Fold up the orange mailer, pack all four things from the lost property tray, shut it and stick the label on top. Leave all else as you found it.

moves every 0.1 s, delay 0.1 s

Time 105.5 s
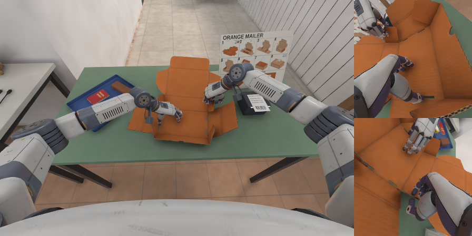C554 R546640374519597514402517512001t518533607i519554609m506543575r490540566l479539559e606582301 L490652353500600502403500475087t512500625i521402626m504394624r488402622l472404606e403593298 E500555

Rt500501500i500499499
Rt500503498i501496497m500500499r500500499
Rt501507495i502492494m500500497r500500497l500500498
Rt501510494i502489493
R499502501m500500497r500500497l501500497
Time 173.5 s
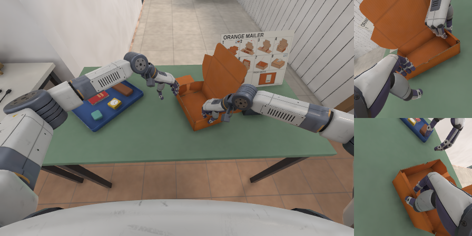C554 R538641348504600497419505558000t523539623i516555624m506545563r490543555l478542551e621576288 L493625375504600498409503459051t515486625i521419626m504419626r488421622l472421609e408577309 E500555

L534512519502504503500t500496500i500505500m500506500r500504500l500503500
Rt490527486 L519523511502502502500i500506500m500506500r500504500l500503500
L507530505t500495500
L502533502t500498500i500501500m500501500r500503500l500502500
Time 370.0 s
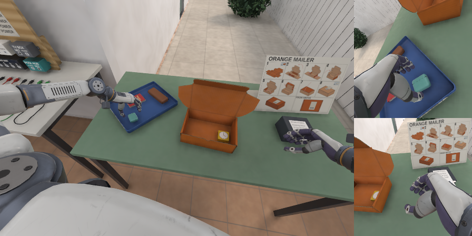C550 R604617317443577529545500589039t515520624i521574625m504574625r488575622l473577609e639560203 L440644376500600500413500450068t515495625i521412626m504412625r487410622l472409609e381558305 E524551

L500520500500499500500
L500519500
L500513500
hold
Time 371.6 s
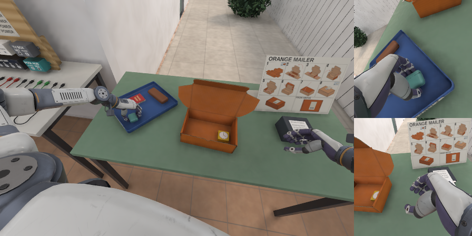C550 R604617317443577529545500589039t515520624i521574625m504574625r488575622l473577609e639561203 L440652376500600500414500450043t515484625i521426626m504426625r487425621l472424609e383560307 E524551

Lt500500499i500503500m500499500r500505500l500505500
Lt500492499i500503499m500501499r500506500l500505500
Lt501483497i500506498m500503498r500501500l500503500
L500498500t501477496i499510498m500506499r500502500
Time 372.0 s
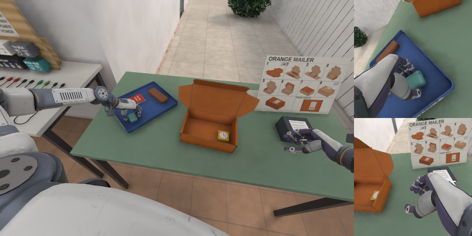C550 R604617317443577529545500589039t515520624i521574625m504574625r488575622l473577609e639561203 L440652376500600500414500450041t515484624i521428625m504428625r487429622l472430609e383560307 E524551

L500489500r500503499
L500477500i500512498m501507499l500501500
L500466500r501504499
L500459500i500512497r501503499
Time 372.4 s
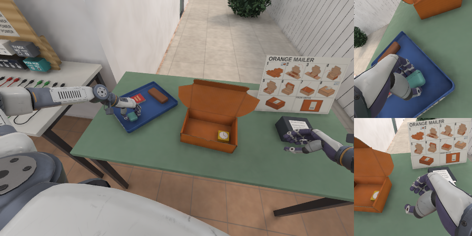C550 R604617317443577529545500589039t515520624i521574625m504574625r488575622l473577609e639561203 L440647376500600500414500450039t516482624i521428626m504428626r487429622l472431609e381558305 E524551

L500454500m500506498
L500455500
L499468500
hold
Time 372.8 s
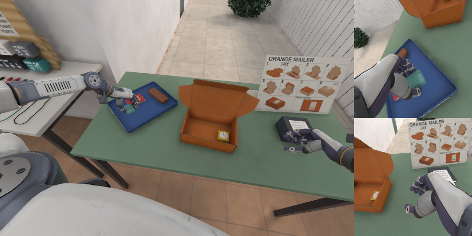C550 R604617317443577529545500589039t515520624i521574625m504574625r488575622l473577609e639561203 L440632376500600500414500450039t516482625i521428625m504429625r488429621l472432609e378555301 E524551

hold
hold
L501500500
hold
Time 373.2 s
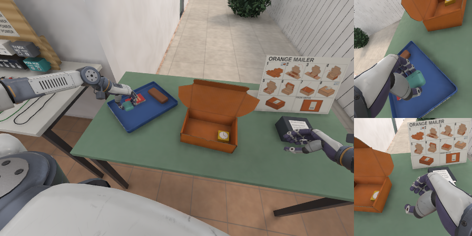C550 R604617317443577529545500589039t515520624i521574625m504574625r488575622l473577609e639561203 L440629376500600500414500450039t516482625i521428625m504429625r488429621l472432609e378554300 E524551

L511500495500497500500
L530500486500490500500
L546500478500484500500t499479495
L554499474500482500500
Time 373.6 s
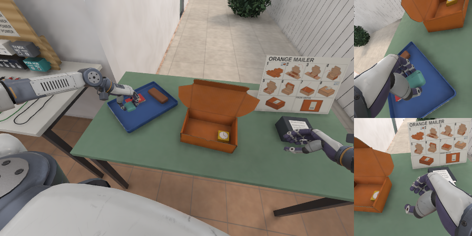C550 R605617317443577529545500589039t515520624i521574625m504574625r488575622l473577609e639561203 L447629373500600500418500443039t516482625i521428625m504429625r488429621l472432609e378555300 E524551

L555499474500482500500
L554499475500482500500
L554499476500481499500e520507528
L554499477501481499500
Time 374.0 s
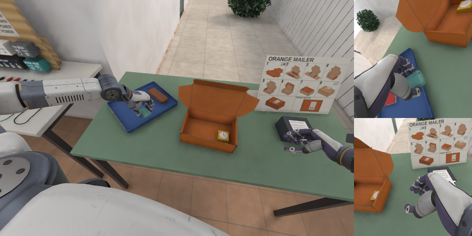C550 R604617317443577529545500589039t515520624i521574625m504574625r488575622l473577609e639561203 L468629363499600500433499425039t515482624i521429625m504429625r488429621l472432609e383557308 E524551

L555499478501483499500
L555499480500485500500
L556500484500488500500
L557500489500491500500e556515540
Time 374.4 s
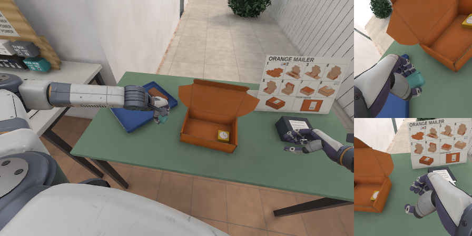C550 R604617317443577529545500589039t515520624i521574625m504574625r488575622l473577609e639560203 L489628355500600500451500413039t515482624i521429625m504429625r488429621l472432609e398563323 E524551

L558501491500493500500
L559501492500494500500
L559501492500494500500
L559501492500495500500e565512521
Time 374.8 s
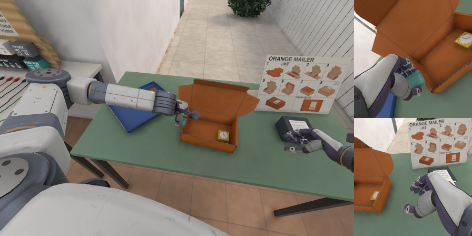C550 R604617317443577529545500589039t515520624i521574625m504574625r488575622l473577609e639560203 L508628352500600500459500409039t515482624i521429625m504429625r488429621l472432609e415567333 E524551

L559501493500495500500e565509516
L560500492500495500500e567508511
L559500492500494500500e566509505
L559501492500494500500e566509500
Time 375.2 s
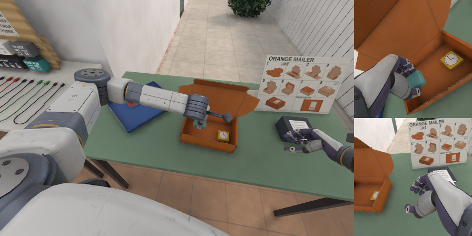C550 R604617317443577529545500589039t515520624i521574625m504574625r488575622l473577609e639560203 L534629349500600500466500406039t515482624i521429625m504429625r488429621l472432609e446572340 E524551

L557503493501495500500e562507496
L554505494501495500500e558507492
L543512497e544507491
L527525500500498499500e527513491
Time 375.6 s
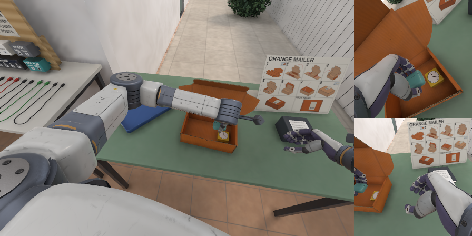C550 R604617317443577529545500589039t515520624i521574625m504574625r488575622l473577609e639561203 L555630346500600500473500404039t515482624i521429625m504429625r488429621l472432609e469575338 E524551

L510533504e511517492
L502533504e503516494
L500527503e501512495
L500522501
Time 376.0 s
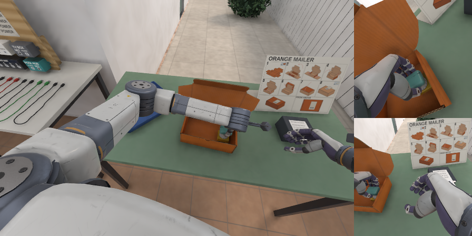C550 R604617317443577529545500589039t515520624i521574625m504574625r488575622l473577609e639560203 L560642347500600500474500403039t515482624i521429625m504429625r488429621l472432609e472581335 E524551

L500515500
hold
hold
hold
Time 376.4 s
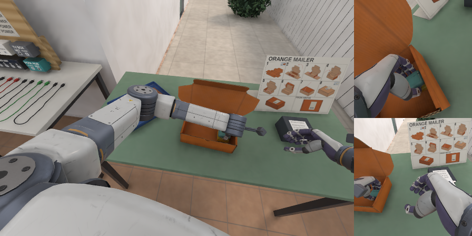C550 R604617317443577529545500589039t515520624i521574625m504574625r488575622l473577609e639561203 L560647347500600500474500403039t515482624i521429625m504429625r488429621l472432609e472583334 E524551

Lt500484497i500508498m500505498r500502500
Lt500495500i500503500m500502500r500501500
Lt500501500i500499500m500499500r500499500l500499500
Lt500503500i500497500m500497500r500497500l500496500
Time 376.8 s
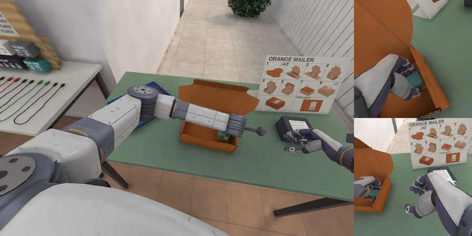C550 R604617317443577529545500589039t515520624i521574625m504574625r488575622l473577609e639561203 L560647347500600500474500403041t515484625i521428626m504428625r488428622l472432609e472583334 E524551

Lt500504500i500495500m500495500r500495500l500494500
Lt500504500i500493500m500493500r500493500l500487500
Lt500501500i500495500m500495500l500491500
Lt500499500l501494500
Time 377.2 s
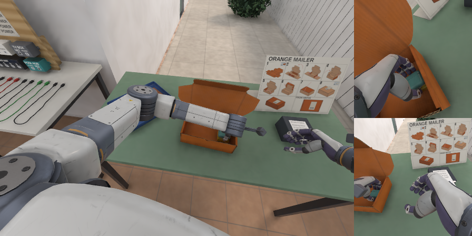C550 R604617317443577529545500589039t515520624i521574625m504574625r488575622l473577609e639561203 L560647347500600500474500403052t515488625i521421626m504421625r487421622l472420610e472583334 E524551

L500499500
L500489500
L500477499t500499500
L499462496500499500500
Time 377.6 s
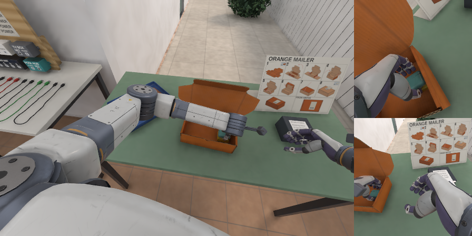C550 R604617317443577529545500589039t515520624i521574625m504574625r488575622l473577609e639561203 L560643347501600500474500403051t515486625i521420626m504420625r487420622l473418610e471581335 E524551

L496456493t500501500i500499500m500499500r500498500l500499500e498479508
L488459494500499500500e491479509
L479469496500498501500t500504500i500496500m500496500r500495500l500496500e484483509
L468482500500496501500e475492507
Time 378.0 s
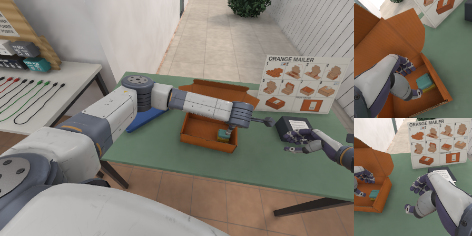C550 R604617317443577529545500589039t515520624i521574625m504574625r488575622l473577609e639561203 L556628345500600500476501403054t515488625i521419626m504419625r487418622l473416610e468574338 E524551

L462492504500494500500t500505500i500495500m500495500r500495500l500496500e468496506
L458498506499494500500t500504500i500496500m500496500
L457500506499494500500t500505500i500495500m500495500r500495500l500496499
L457500506500494500500t500505500i500496500m500496500l500496499
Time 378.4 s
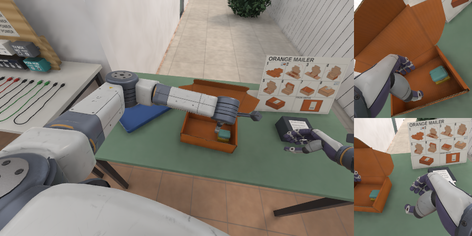C550 R604617317443577529545500589039t515520624i521574625m504574625r488575622l473577609e639561203 L541626347501600500483500401065t515493625i521413626m504413625r487412622l472411609e455573340 E524551

L457499506500494500500t500506500i500495500m500494500r500495500l500495498
L458499506500494501500r500496500e463496499
L457498507499494501500t500506500i499494500m500494500r500494500l500494498e462492498
L458499507500494501500
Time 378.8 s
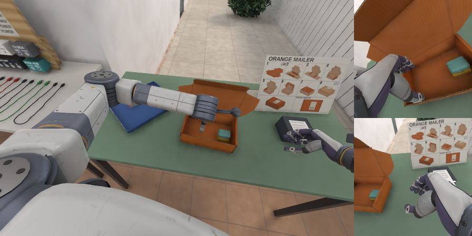C550 R604617317443577529545500589039t515520624i521574625m504574625r488575622l473577609e639560203 L524625349500600500491500400078t515500625i521407626m504406625r487406622l473407608e440572340 E524551

L457499506500494500500t500506500i500494500m500495500r500495500l499494497
L457499506500494500500i500497500
L457498506500494500500t500505500i500495500m500495500r500495500l500496498
L458499506500494500500i500497500e462493488
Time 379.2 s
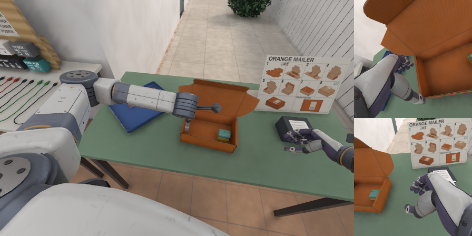C550 R604617317443577529545500589039t515520624i521574625m504574625r488575622l473577609e639560203 L508625351501600501499501400091t515506625i521400626m504401625r487400622l472401605e425571336 E524551

L457499506500494500500t500504499i500496499m500495500r500495500l500496498e463491486
L458499509499494500500e463491484
L458500512499493501500t500503499i500497499m500497500r500497500e465490484
L459502519500492501500i500497499
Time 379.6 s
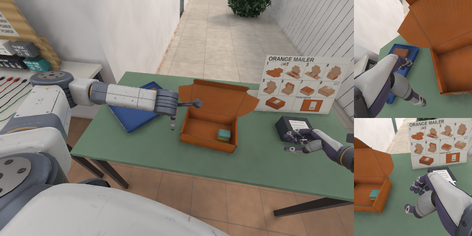C550 R604617317443577529545500589039t515520624i521574625m504574625r488575622l473577609e639561203 L492625354501600500508500400096t515510624i521397625m504396626r487395622l472397603e410567330 E524551

L460503526500491500500
L461504535500490500500
L462505540500489500500
L462506544500488500500
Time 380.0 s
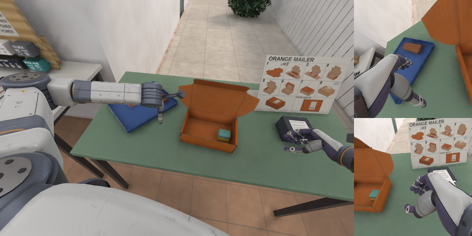C550 R604617317443577529545500589039t515520624i521574625m504574625r488575622l473577609e639560203 L476626366500600500521500402096t515511623i521395625m504395626r487394622l472397603e400565324 E524551

L462506545500488500500
L463506546501488500500e494495496
L462507545501488500500
L462506545501488500500
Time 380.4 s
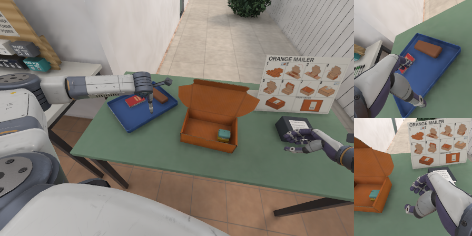C550 R604617317443577529545500589039t515520624i521574625m504574625r488575622l473577609e639561203 L464628382501600500534500406096t515511623i521395625m504395626r487394622l472397603e398564322 E524551

L463506545500488500500
L463506545500488500500
L463507545500488500500
L463506545501488501500e512501509
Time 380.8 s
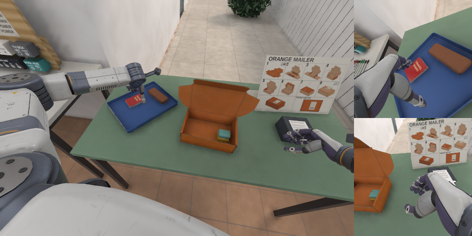C550 R604617317443577529545500589039t515520624i521574625m504574625r488575622l473577609e639561203 L447631401501600499550499414096t515511623i521395625m504395626r487394622l472397603e399565324 E524551

L465506543501489501500
L476503529
L489502512501497500500
hold
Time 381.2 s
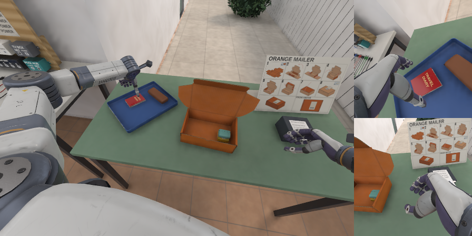C550 R604617317443577529545500589039t515520624i521574625m504574625r488575622l473577609e639560203 L437633412501600500559499419096t515511623i521395625m504395626r487394622l472397603e403565326 E524551

hold
hold
L499515501t500499501i500501501m500501500r500501500
L498529501500499500500t500498501r500502500l500501500
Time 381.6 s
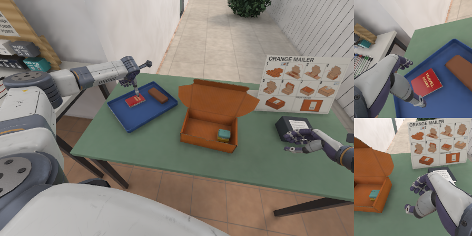C550 R604617317443577529545500589039t515520624i521574625m504574625r488575622l473577609e639560203 L437634413500600501559500419096t515511623i521396625m504395626r487395622l472397603e403566327 E524551

L498535501
L499529501l500501501
L500524501l500502501
L500521500l500501501
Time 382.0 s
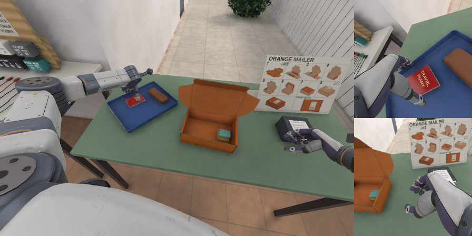C550 R604617317443577529545500589039t515520624i521574625m504574625r488575622l473577609e639560203 L437646413501600500560500420096t515510624i521397625m504396626r487396622l472398604e406571327 E524551

L500520499l500499500
L500518500
L500512500
hold
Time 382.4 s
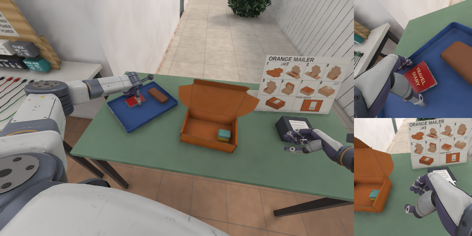C550 R604617317443577529545500589039t515520624i521574625m504574625r488575622l473577609e639560203 L437653413500600500560500420096t515510624i521397625m504396626r487396622l472399604e408574328 E524551

hold
Lt500494501i500506501m500504500r500504500l500504502
Li500507501
Lt500495500i500506500m500504500r500504500l500504502
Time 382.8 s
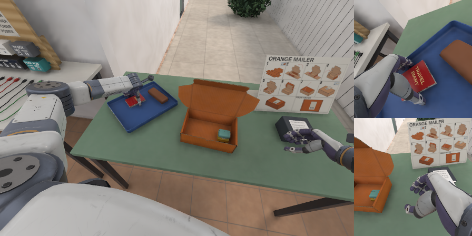C550 R604617317443577529545500589039t515520624i521574625m504574625r488575622l473577609e639560203 L437653413500600500560500420089t515505625i521402626m504399625r487400622l472403606e408574328 E524551

Lt500497500i500504500m500505500r500504500l500505502
Lt500497500i500504500r500504500
Lt500496500i500505500m500505500r500504500l500504501
Lm500505500r500504500l500508501
Lt500497500i500504500m500505500r500504500l500508501
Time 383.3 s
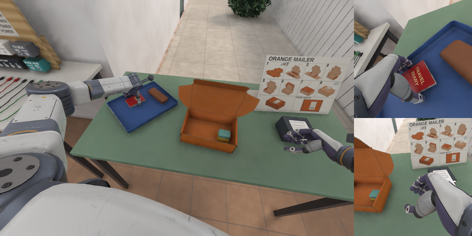C550 R604617317443577529545500589039t515520624i521574625m504574625r488575622l473577609e639560203 L437653413500600501560500420077t515499625i521409626m504405625r487405622l472409608e408574328 E524551

Lt500497500i500505500m500505500r500504500l500507501
Lt500497500m500505500r500504500l500506500
Lt500502500i500499500m500505500r500504500l500505500
Lm500501500r500505500l500504500
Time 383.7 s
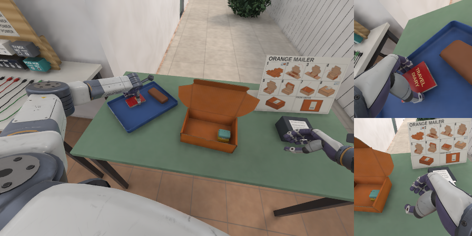C550 R604617317443577529545500589039t515520624i521574625m504574625r488575622l473577609e639560203 L437653413501600500560500420072t515499625i521411625m504412626r487411622l472421609e408574328 E524551

Lt500492500i500504500r500506500l500494500
Lt501483500i500509500m500503499
L500498500t501477499i500512500m500505499r500502500
L500489500r500503500e498491502
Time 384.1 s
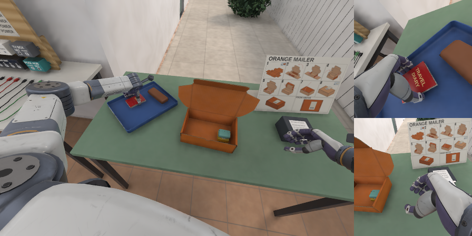C550 R604617317443577529545500589039t515520624i521574625m504574625r488575622l473577609e639560203 L437653413500600500560500420069t516497625i521413625m504412625r487413622l472415609e408574328 E524551

L500477500t499479499i500512500m500506500l500501500e494487500
L500465500
L499459499
L499454500
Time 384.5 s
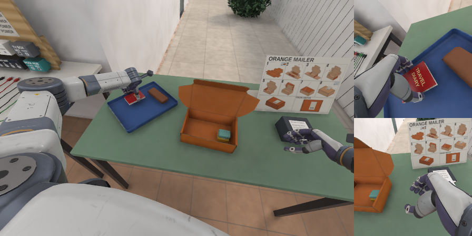C550 R604617317443577529545500589039t515520624i521574625m504574625r488575622l473577609e639561203 L437642413501600501560500420069t516496625i521413626m504412625r487413622l472416609e405569327 E524551

L499454500
L500469500499500500500
L500486500
hold
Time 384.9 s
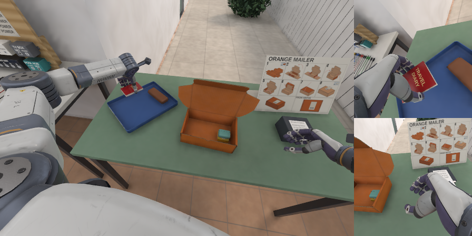C550 R604617317443577529545500589039t515520624i521574625m504574625r488575622l473577609e639561203 L437629413500600500560500420069t516496625i521413626m504412625r487413622l472416609e403565326 E524551

hold
hold
L515499482500505500500
L530499464500511500500e487496491
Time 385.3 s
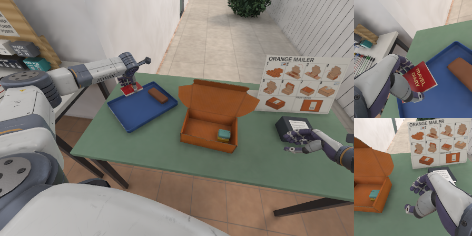C550 R604617317443577529545500589039t515520624i521574625m504574625r488575622l473577609e639561203 L438629411501600500558500419069t516496625i521413626m504412625r487413622l472416609e402564325 E524551

L540499453500514500500e486496490
L539500452500514500500e489496492
L539500453500514500500
L540500452500515500500
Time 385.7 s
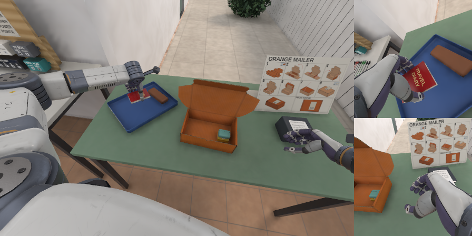C550 R604617317443577529545500589039t515520624i521574625m504574625r488575622l473577609e639561203 L453629393500600501542500409069t516496625i521413626m504412625r487413622l472416609e397563322 E524551

L540500453499515500500
L540500452499515500500
L541500453499515500500
L540500453500514500500t498479499m501506499r501504500e508504506
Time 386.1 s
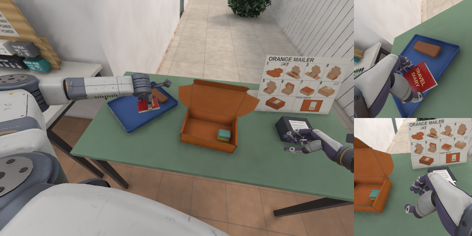C550 R604617317443577529545500589039t515520624i521574625m504574625r488575622l473577609e639561203 L469629375500600501523501403069t516496625i521413626m504412625r487413622l472416609e397565322 E524551

L540500454500514500500e512503509
L542499456500514499500e517504512
L545500463499514500500
L550501471499513500500
